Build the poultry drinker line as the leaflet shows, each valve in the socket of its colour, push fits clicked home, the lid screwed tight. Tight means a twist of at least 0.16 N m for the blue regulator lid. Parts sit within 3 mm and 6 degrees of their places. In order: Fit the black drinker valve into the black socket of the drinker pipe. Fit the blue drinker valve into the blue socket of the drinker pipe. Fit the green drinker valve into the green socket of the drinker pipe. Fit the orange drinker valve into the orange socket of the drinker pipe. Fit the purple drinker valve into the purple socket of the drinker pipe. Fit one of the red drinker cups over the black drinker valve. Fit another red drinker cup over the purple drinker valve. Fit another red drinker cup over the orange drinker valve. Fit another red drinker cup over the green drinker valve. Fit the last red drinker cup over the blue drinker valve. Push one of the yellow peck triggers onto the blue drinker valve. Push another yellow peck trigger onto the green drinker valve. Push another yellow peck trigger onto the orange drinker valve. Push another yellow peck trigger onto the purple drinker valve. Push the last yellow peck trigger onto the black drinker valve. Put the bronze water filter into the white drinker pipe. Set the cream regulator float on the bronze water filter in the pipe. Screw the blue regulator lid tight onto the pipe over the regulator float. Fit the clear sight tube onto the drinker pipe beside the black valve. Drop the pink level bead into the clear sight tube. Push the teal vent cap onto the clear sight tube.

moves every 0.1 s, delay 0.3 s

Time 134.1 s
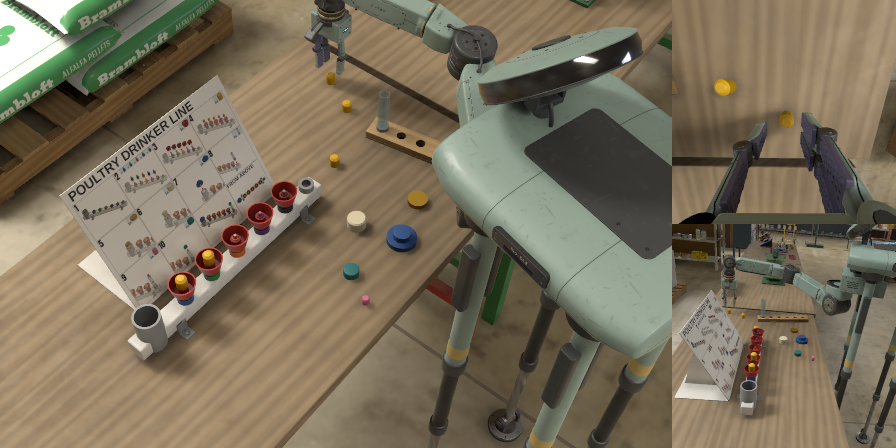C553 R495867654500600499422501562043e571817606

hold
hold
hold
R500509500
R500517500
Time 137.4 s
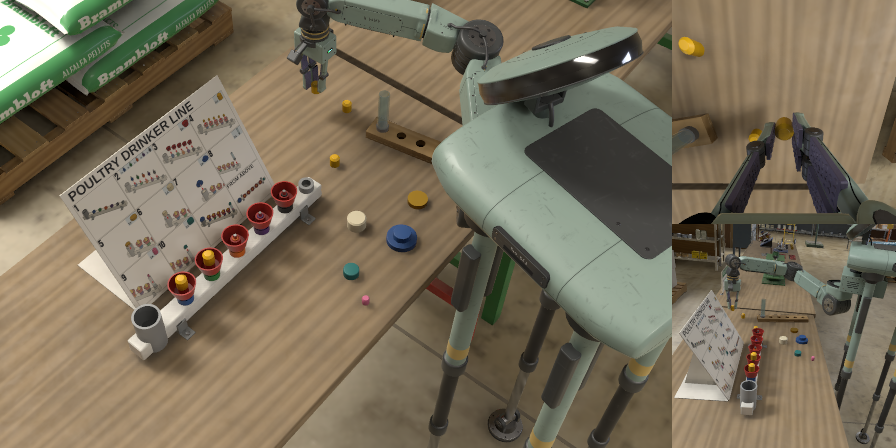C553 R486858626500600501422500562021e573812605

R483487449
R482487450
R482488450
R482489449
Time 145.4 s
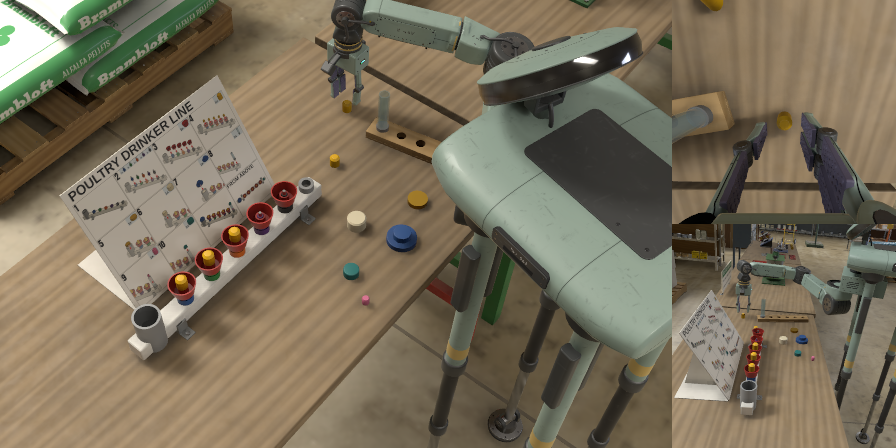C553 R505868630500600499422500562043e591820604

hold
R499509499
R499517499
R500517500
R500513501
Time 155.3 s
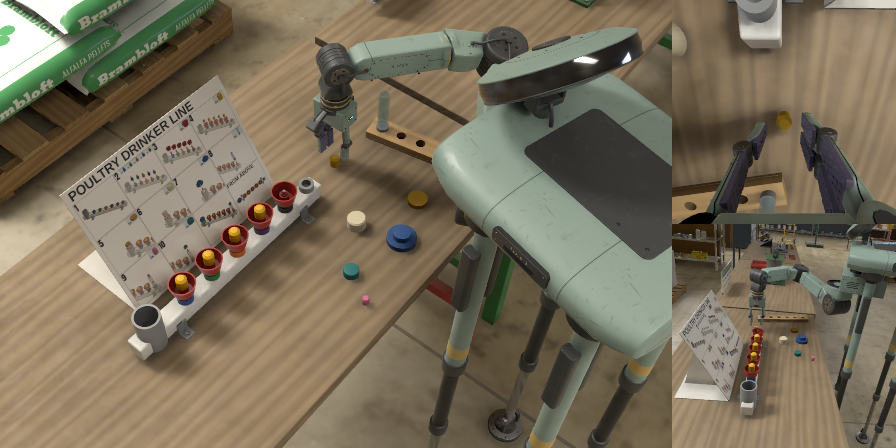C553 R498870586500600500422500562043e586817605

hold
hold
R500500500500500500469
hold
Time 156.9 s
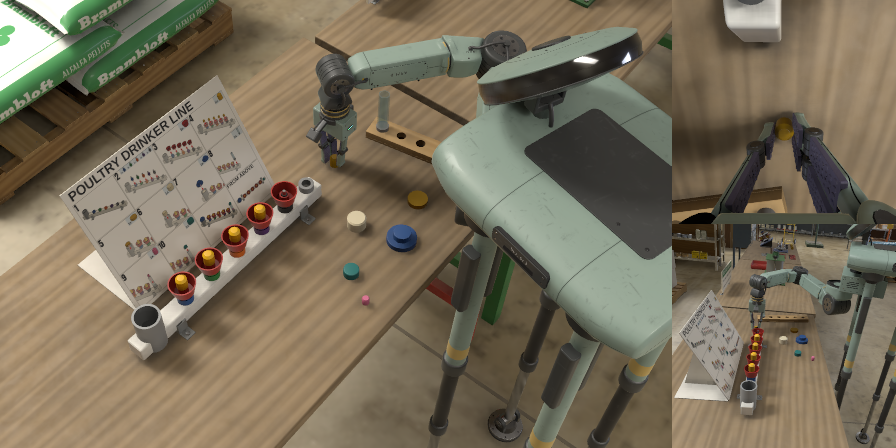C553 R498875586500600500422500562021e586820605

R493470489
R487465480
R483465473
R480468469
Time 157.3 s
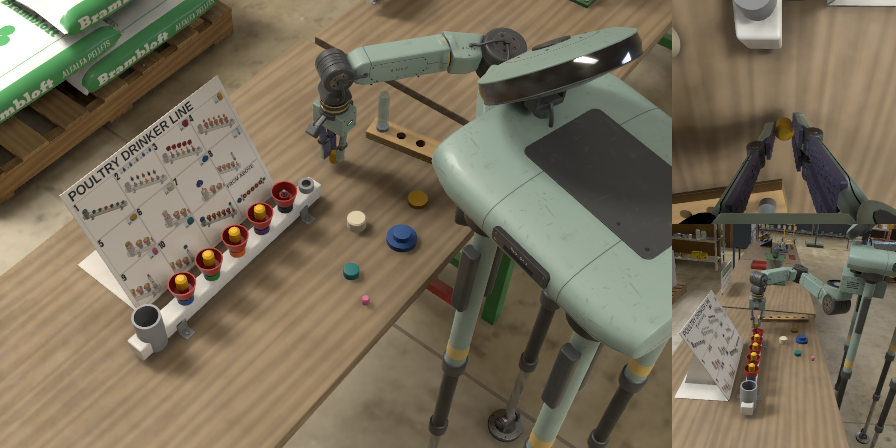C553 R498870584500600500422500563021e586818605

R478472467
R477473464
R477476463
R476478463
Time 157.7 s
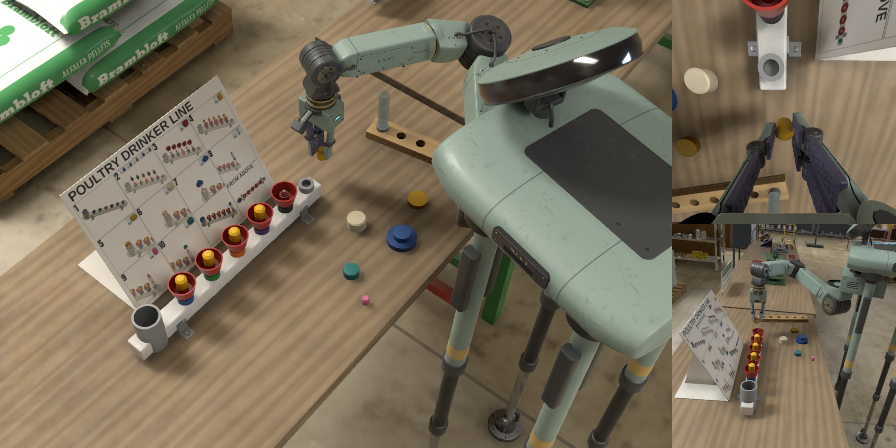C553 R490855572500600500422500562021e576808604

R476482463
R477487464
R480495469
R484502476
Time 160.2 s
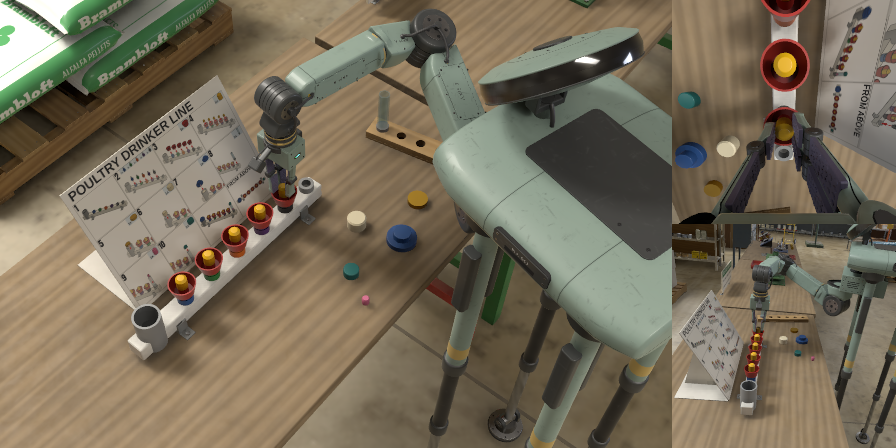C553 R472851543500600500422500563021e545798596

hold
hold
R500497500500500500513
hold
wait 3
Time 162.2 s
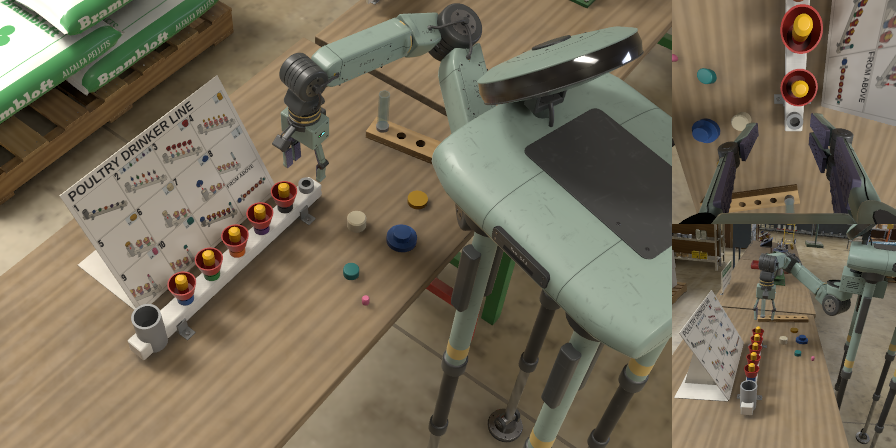C553 R486843550499600500422499563065e558797599

R517505509
R511504506
R505503503
R502501501
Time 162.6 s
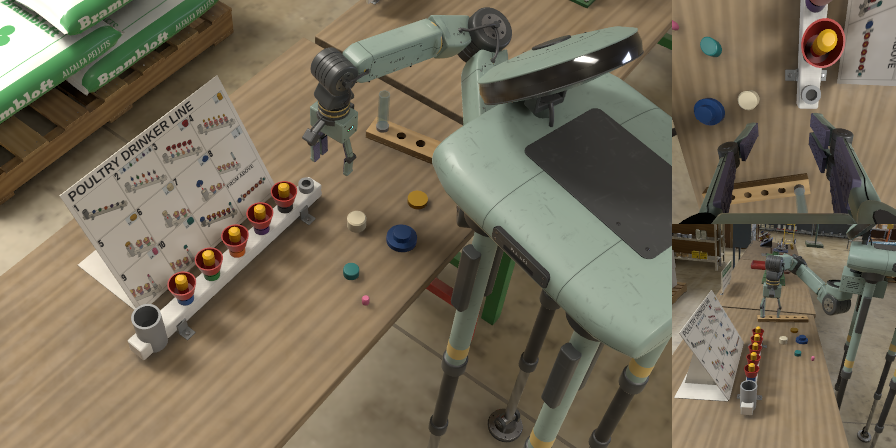C553 R499846557499600500422500562065e574802602

hold
hold
B499501500
B495505500
B487512500
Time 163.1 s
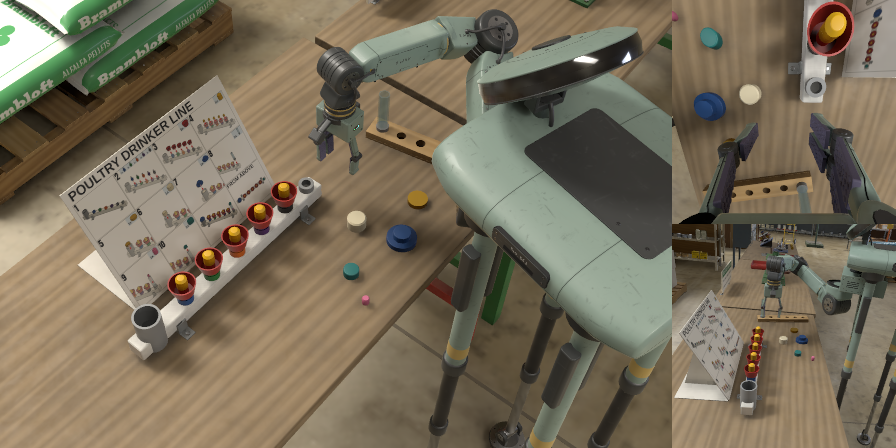C553 R501847558500600500422500562065e578803603

B478520500
B469528500
B464533500
B460536500
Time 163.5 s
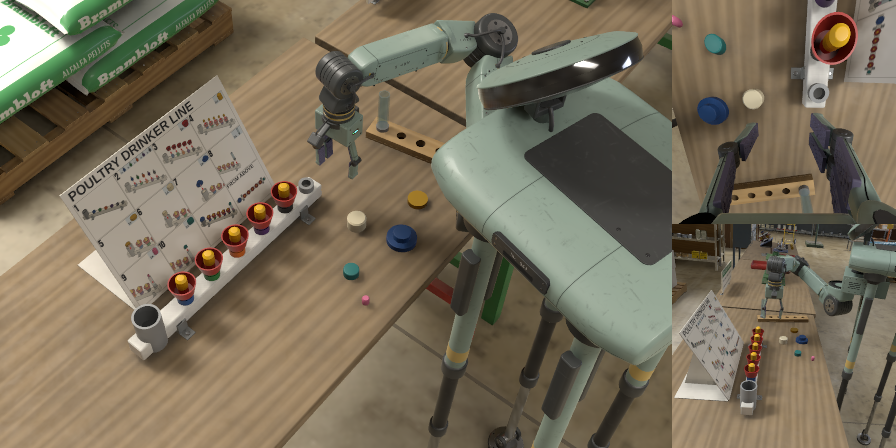C553 R500847553500600500422500562065e577803599

B459537500
B460537499
B463534499
B468529500
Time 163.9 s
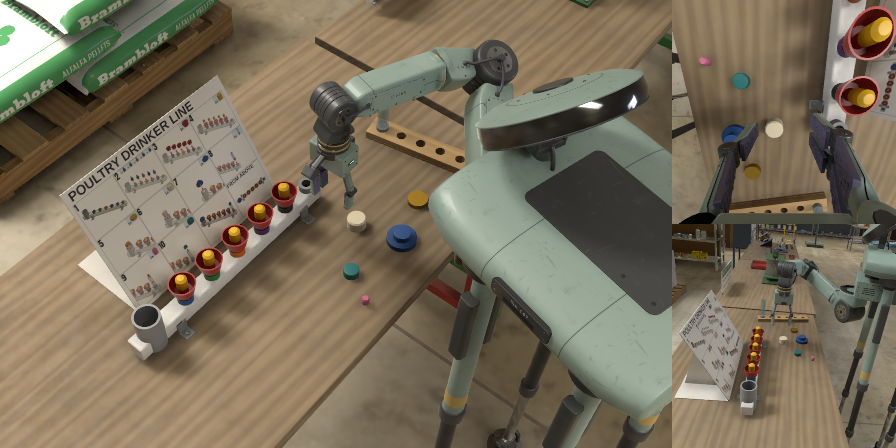C553 R498847531500600500422500562065e575803579

B474523500
B483516500
B492507500
hold
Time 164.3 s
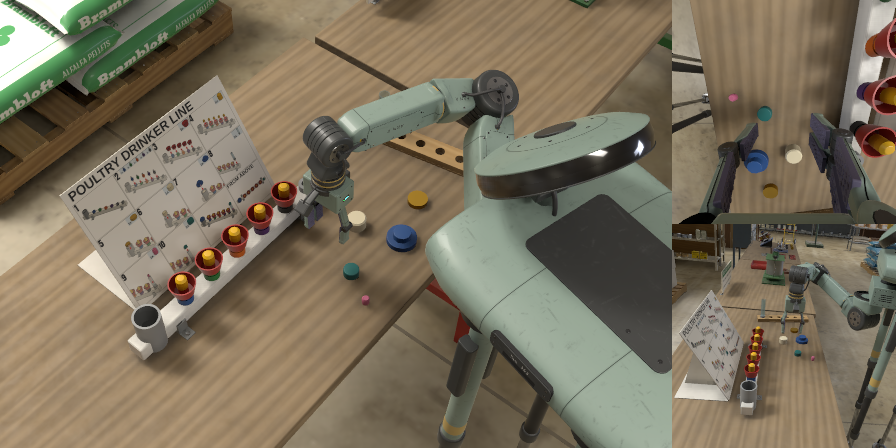C553 R496847511500600500422500563065e573803557

hold
hold
hold
hold
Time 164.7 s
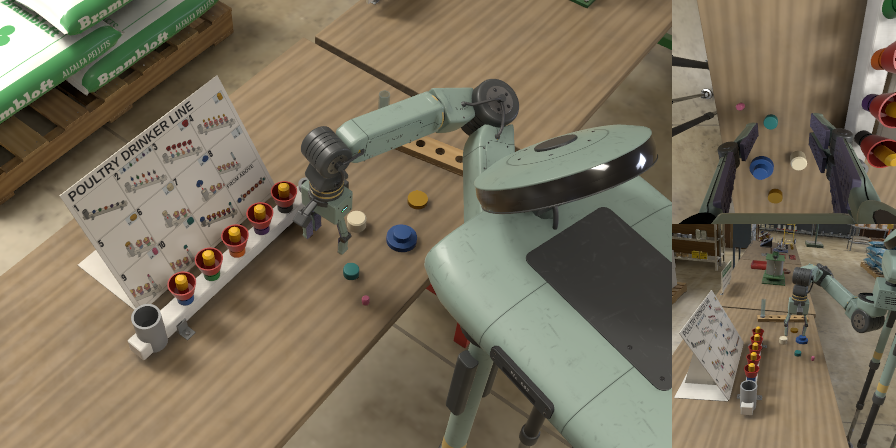C553 R495847507500600500422500563065e572803551

hold
R505496505
R512492512
R522495523e535499495
R531502531e550500491
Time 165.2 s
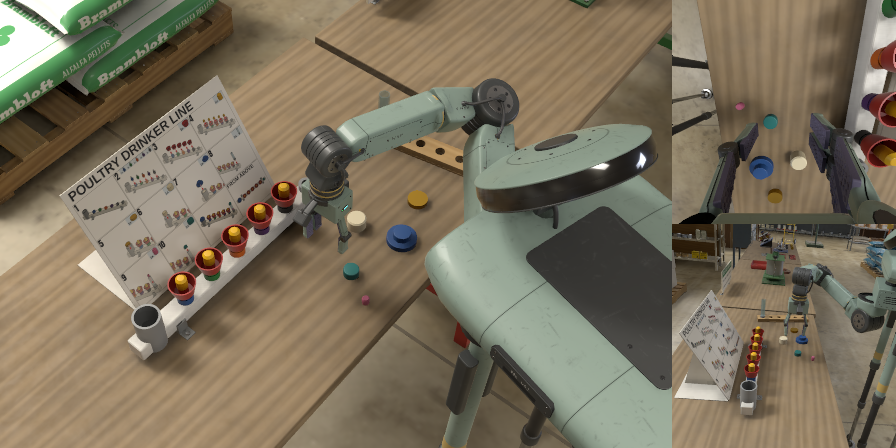C553 R495847507500600500422500563065e572803551

R535508534e552506489
R535511535e551503484
R535514535e548507483
R535515535e545504480
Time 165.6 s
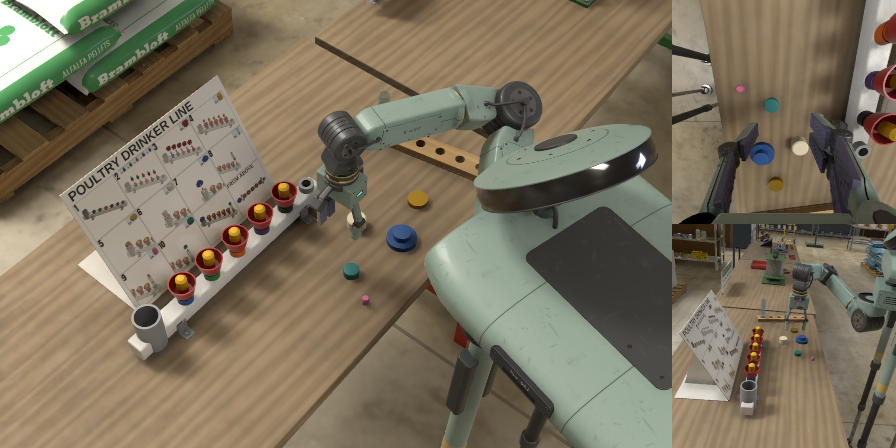C553 R504845516500600500422500563065e586803549

R533516534e540503479
R533516534e535509481
R534518534e532517483
R534521534
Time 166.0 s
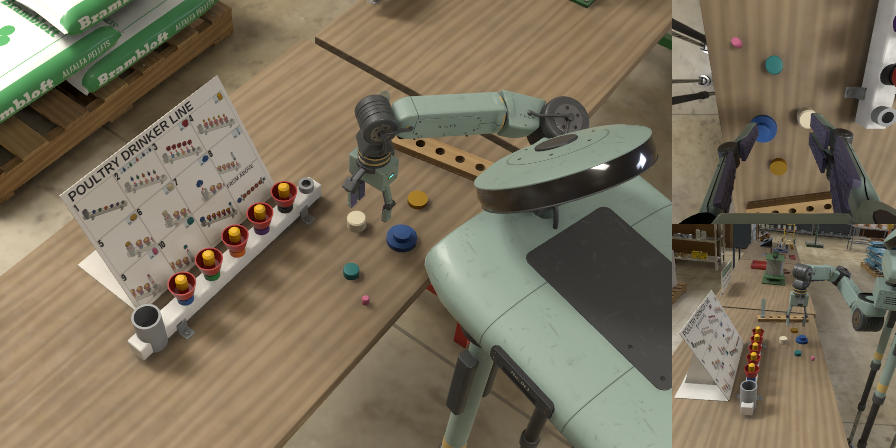C553 R519851531500600499422500562065e608807542

R532522532
R529522529
R523523524
R517522518
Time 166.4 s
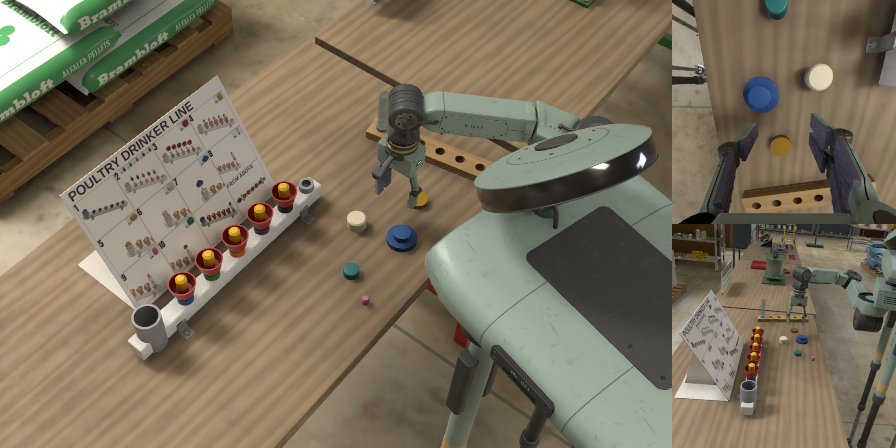C553 R534859546500600499422500563065e622813535

R509517509
R503513503
R501507501
hold
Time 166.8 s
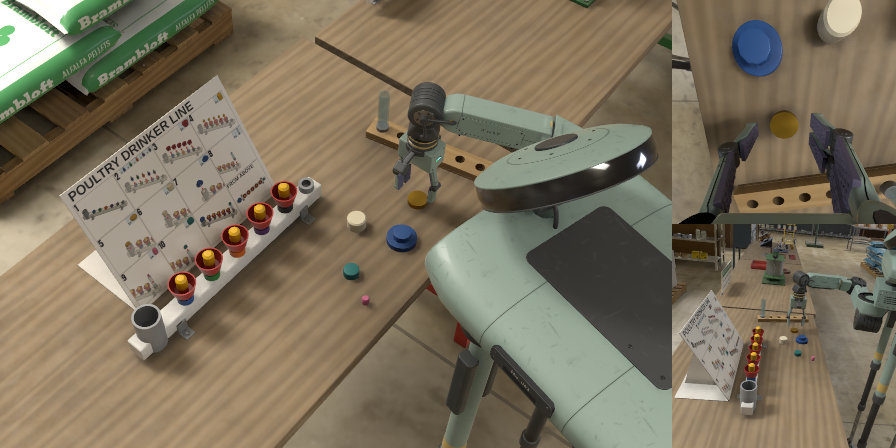C553 R544869557500600499422500563065e629821530

hold
hold
hold
hold
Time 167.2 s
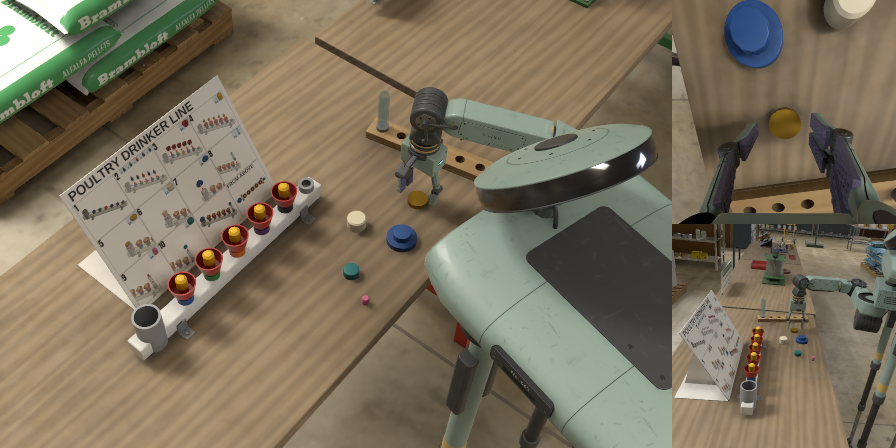C553 R545872558500600500422500563065e630823530

R499500500
R499500501
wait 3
R500505500
R500510499
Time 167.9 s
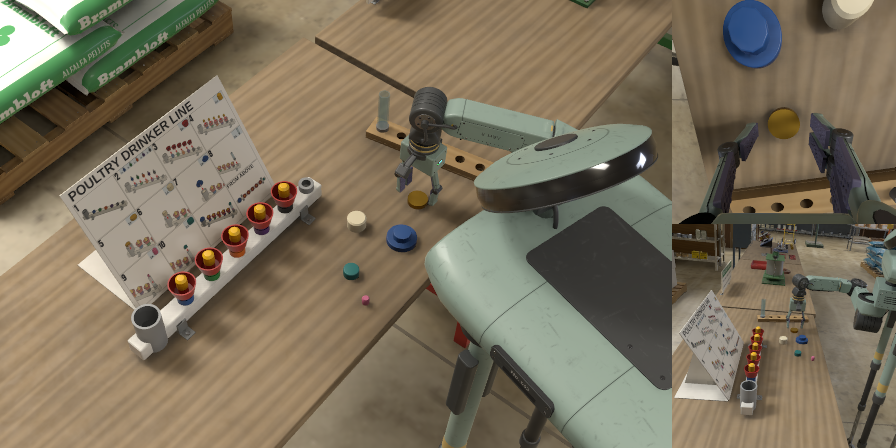C553 R545872558500600500422500563065e630822530

R500511499
R500508500
R500504501
hold
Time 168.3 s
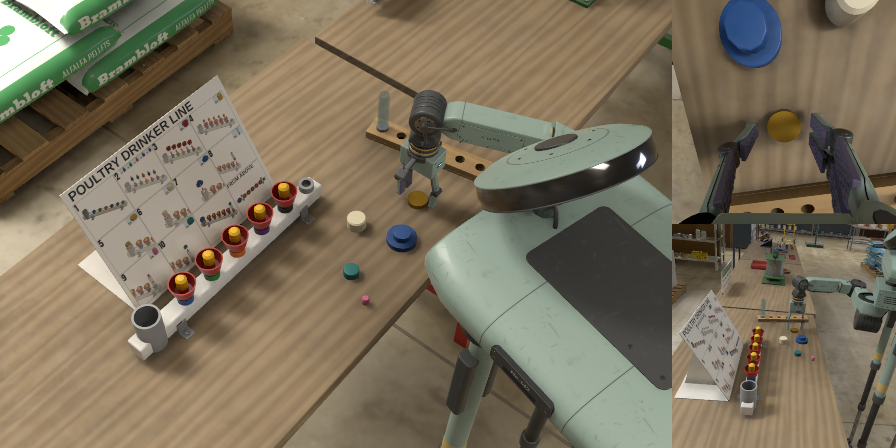C553 R545875558500600500422500563065e630823530

hold
R500500499500500500473
hold
R500500500
hold
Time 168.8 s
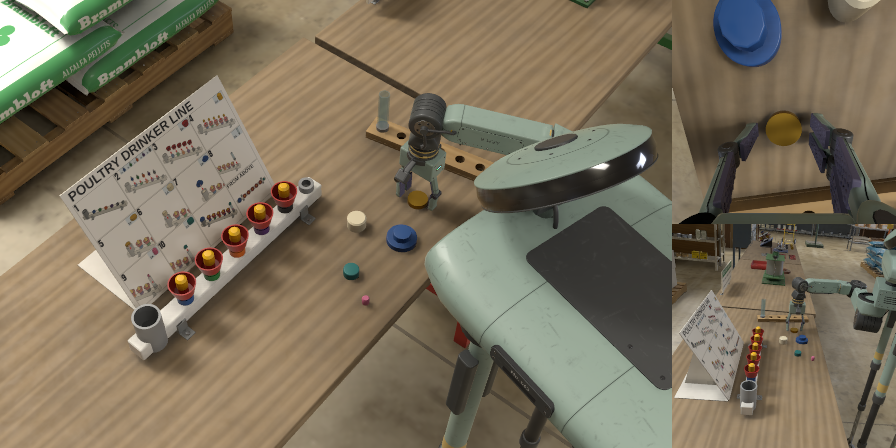C553 R545876558500600500422500563065e630825530

hold
hold
hold
R500500500500500500492
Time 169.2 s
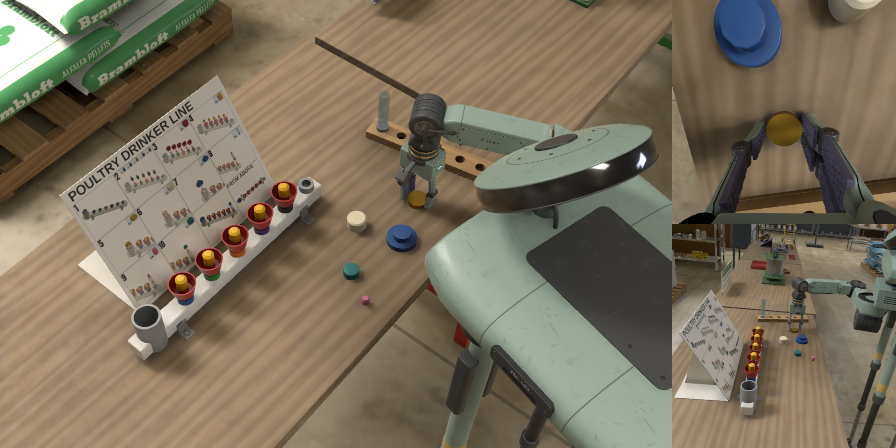C553 R545876558500600500422500563044e630825530

hold
hold
hold
hold
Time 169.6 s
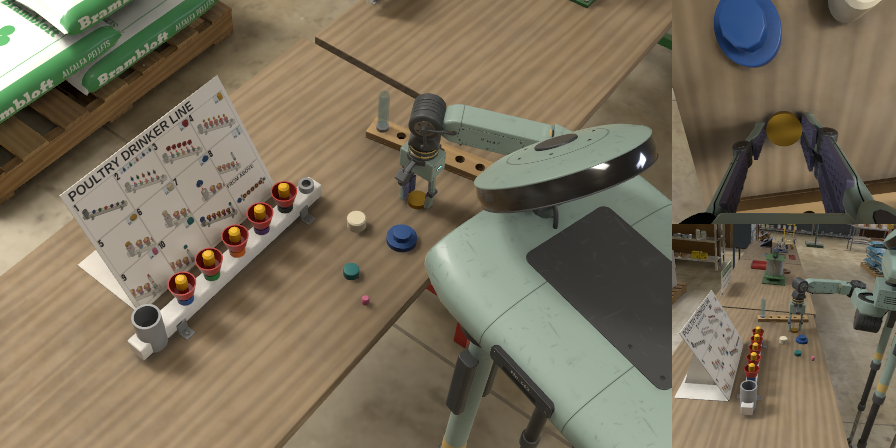C553 R545876558500600500422500563043e630825530

hold
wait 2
R497490498
R492480494
R479474486
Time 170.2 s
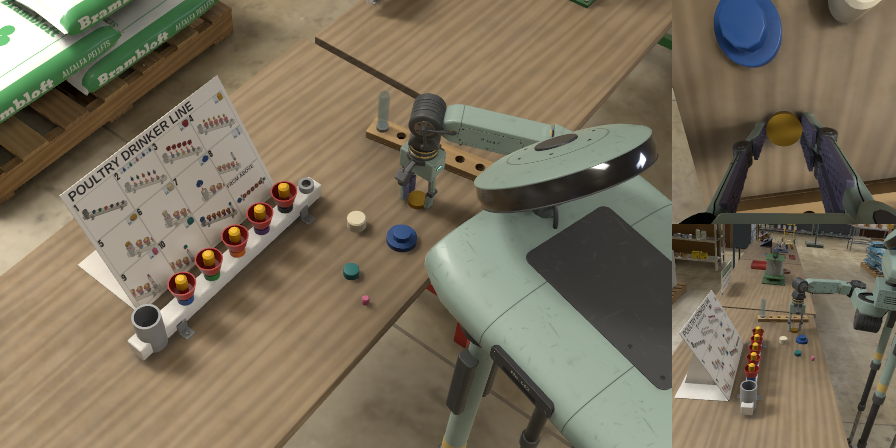C553 R545876558500600500422500563043e630825530

R466474478
R458476473
R457480472
R456482471
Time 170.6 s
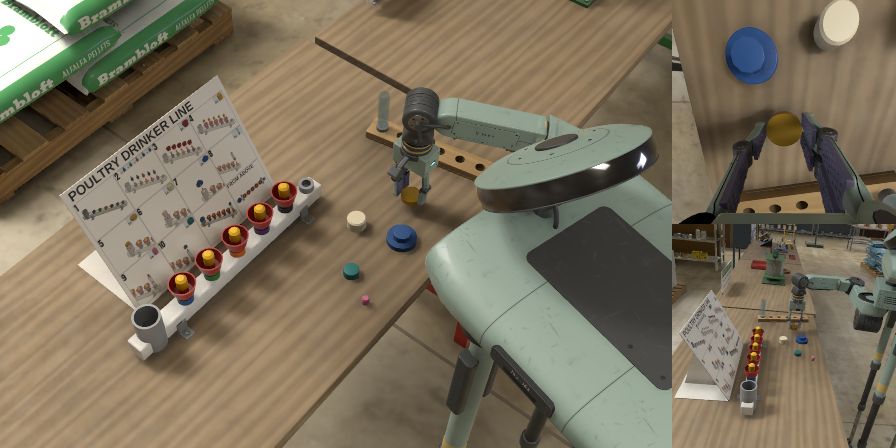C553 R538868553500600500422500563043e627820532

R455483470
R454483469
R456485470
R456486471
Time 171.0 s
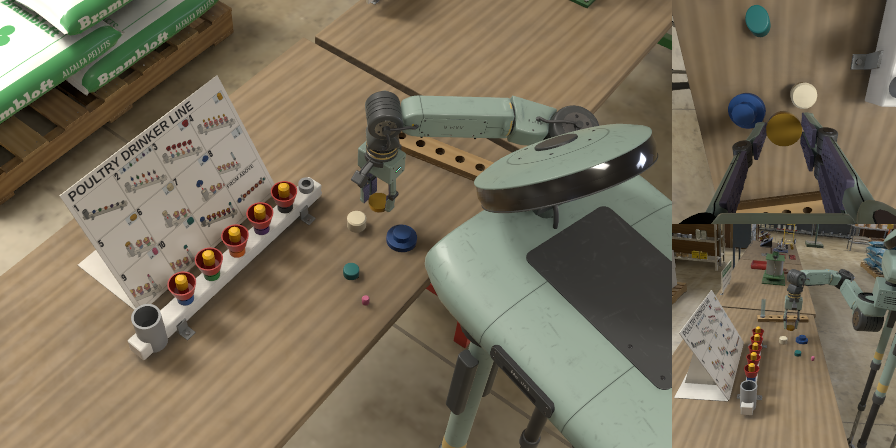C553 R520859541500600500422500563043e611811542

R455487471
R454487470
R454487470
R454488470
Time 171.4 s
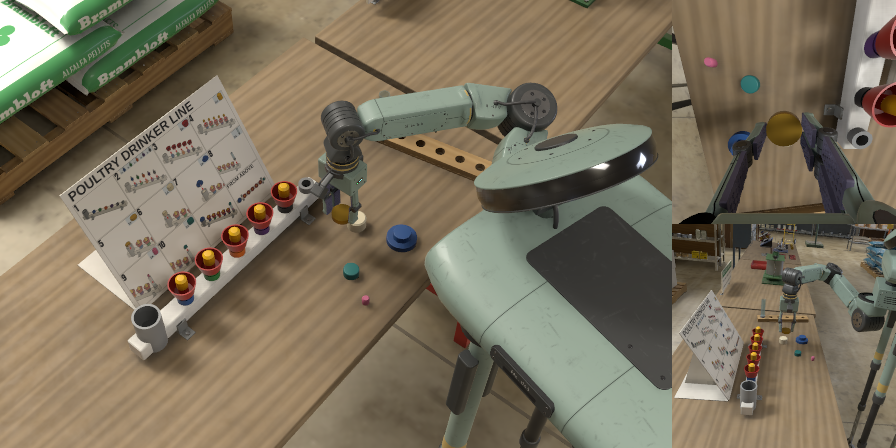C553 R500853528500600500422500563043e590802548

R454489469e441502500
R454490469e441506497
R454490470
R455490470
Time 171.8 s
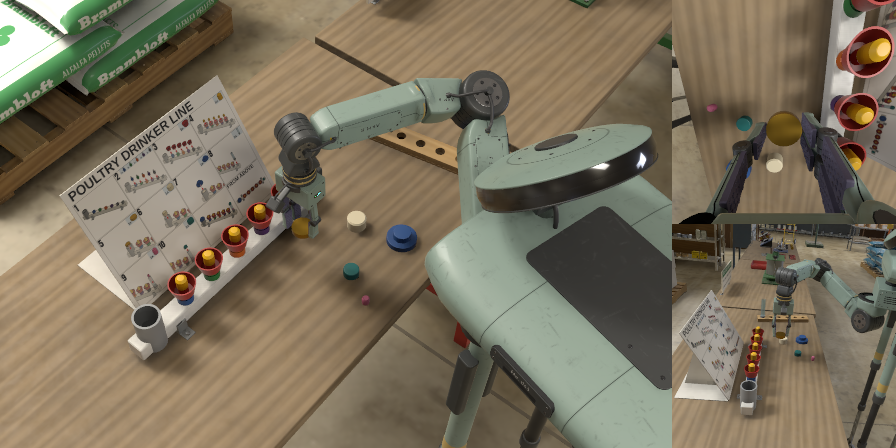C553 R480847514501600500422500563043e566795549

R454491470
R454492470
R453493470
R453494470
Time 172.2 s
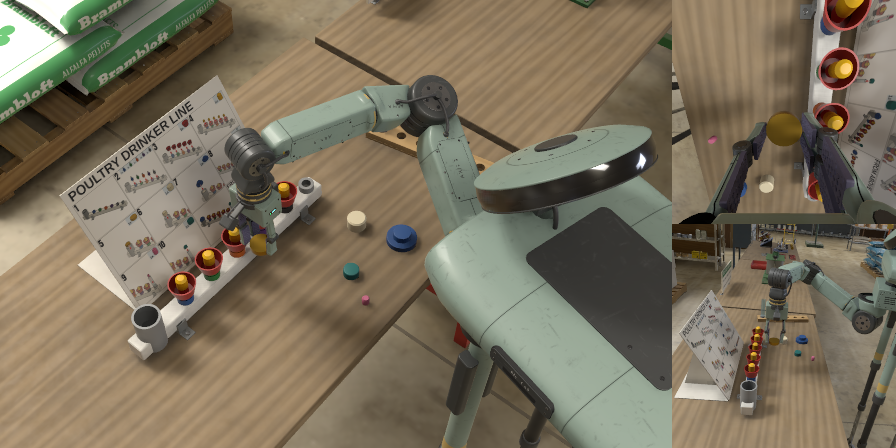C553 R461843500501600500422501563043e542795544

R453495470
R453496470
R453498470
R454501470
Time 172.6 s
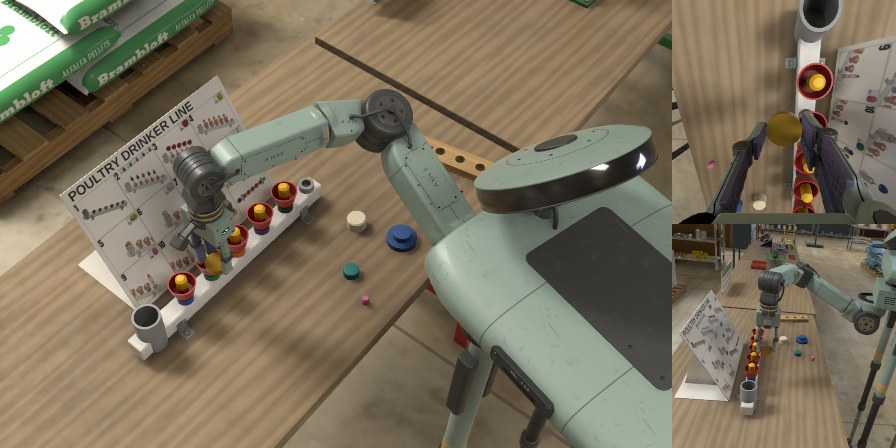C553 R440840487501600500422501563043e520793533

R455505471
R462511477
R472516483
R484517492
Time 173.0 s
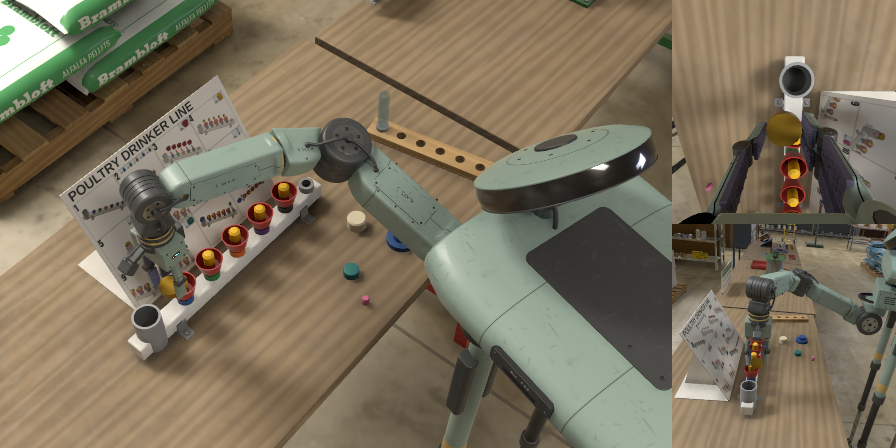C553 R421840473501600500422501563043e501795516

R493515498
R498508501
hold
hold
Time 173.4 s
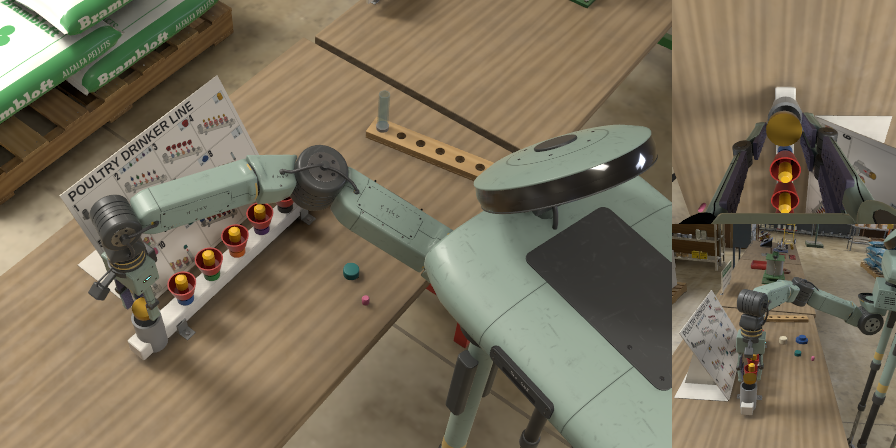C553 R410846466500600500422500563043e491800504

R500504501
R500509501
R501509501
R501507500
R500505500
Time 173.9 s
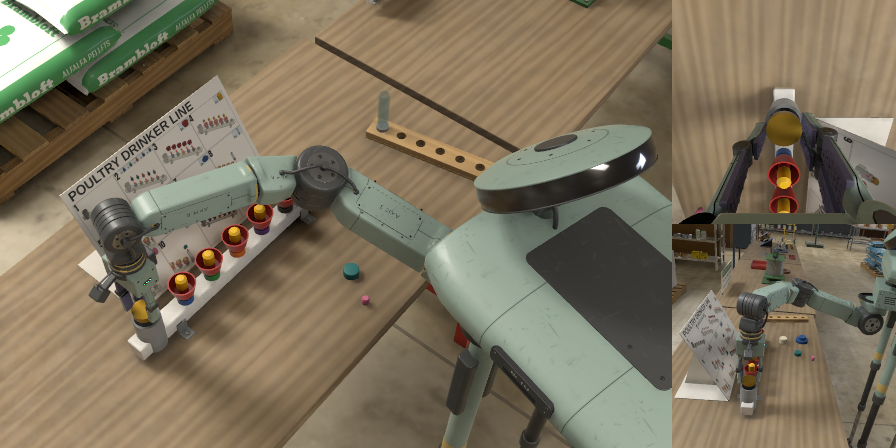C553 R410848466500600500422500563043e491801504

R499505500
R500503500
hold
hold
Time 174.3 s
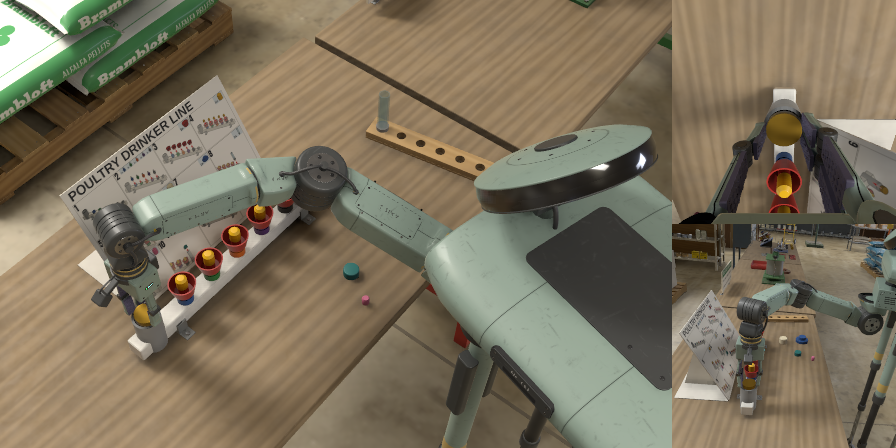C553 R410852467500600500422500563043e491802506

hold
R500500500500500500513
hold
hold
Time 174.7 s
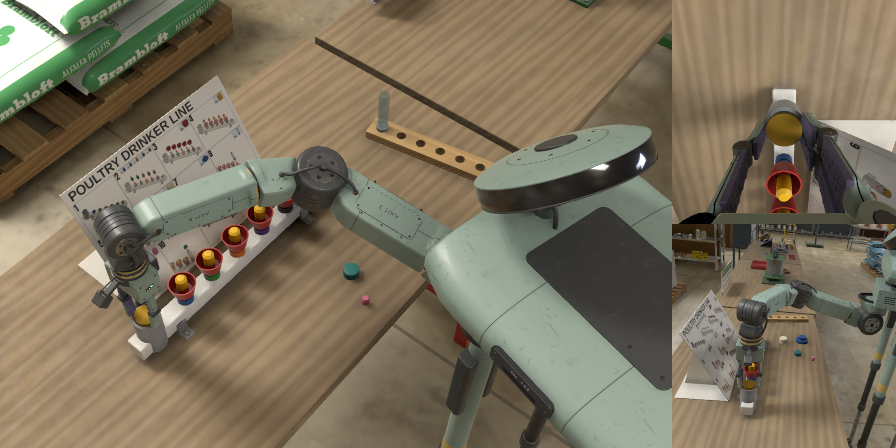C553 R410853467500600500422500563043e491803506

hold
hold
hold
hold
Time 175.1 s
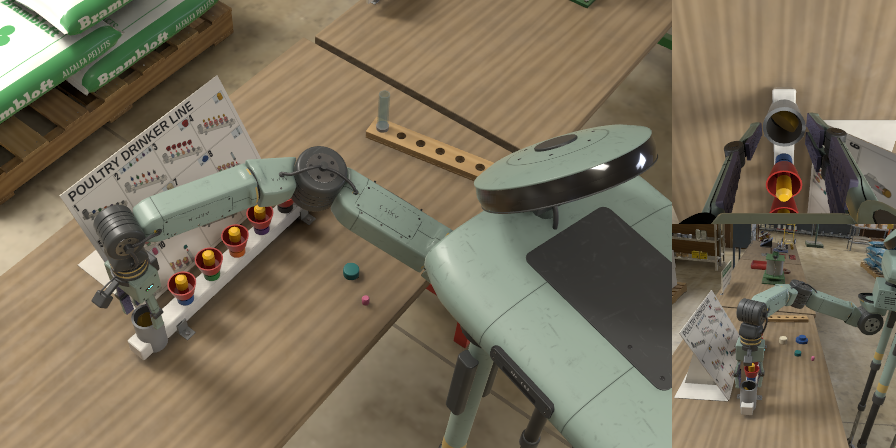C553 R410853467500600500422500563057e491803506

hold
hold
hold
R503490502500500500506
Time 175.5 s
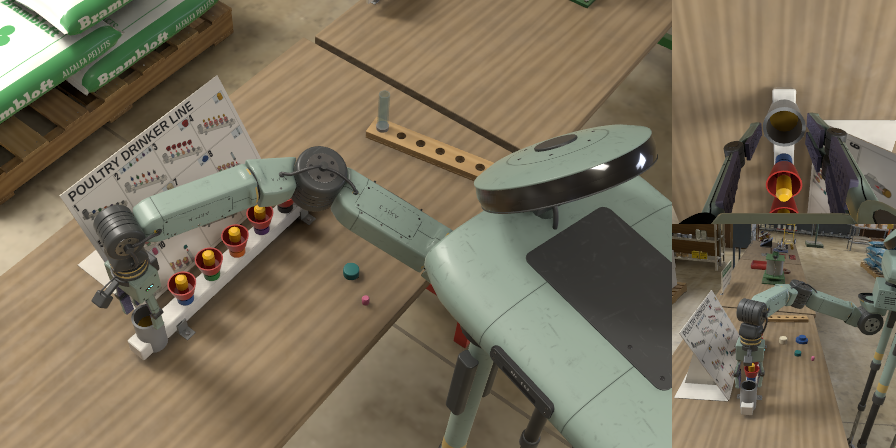C553 R410853467500600500422500563056e491803506

R507481505
R519476514
R530479522
R538482529
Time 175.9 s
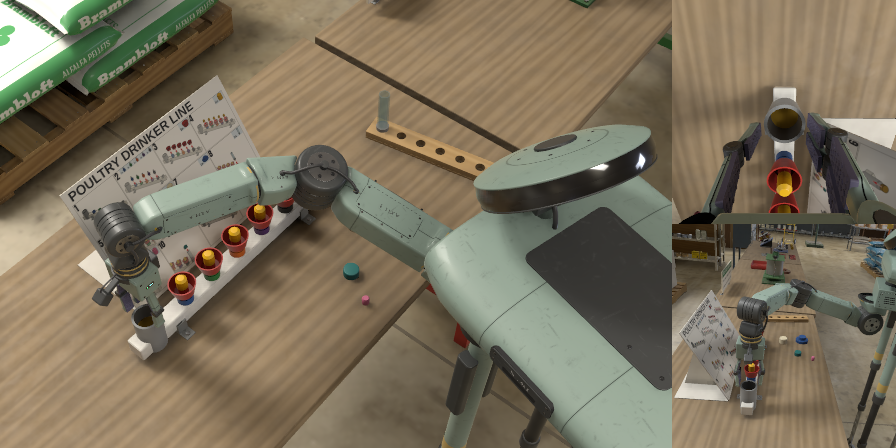C553 R411850467500600500422500563060e491802506

R542488531500500499500
R543493531
R543496531
R544497532
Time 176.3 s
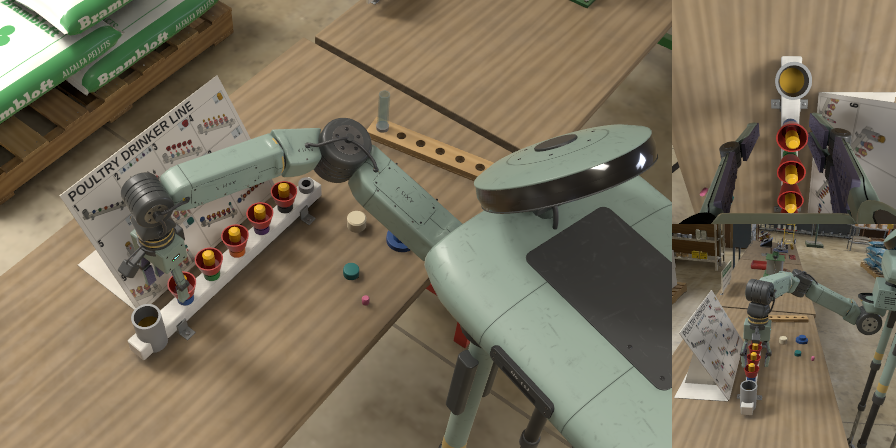C553 R424842477499600500422499563062e501796517

R543499531
R543501531
R543503531
R543504531
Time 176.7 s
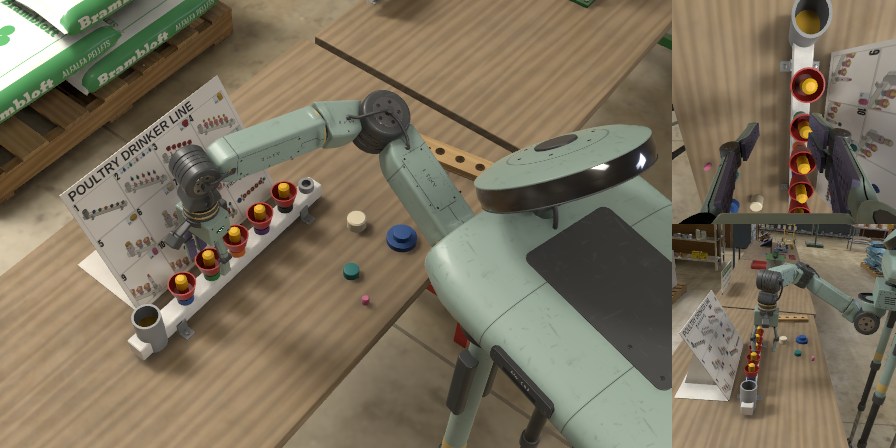C553 R443840491499600500422499563062e519793532

R543505532
R543506532
R543508531
R542509530
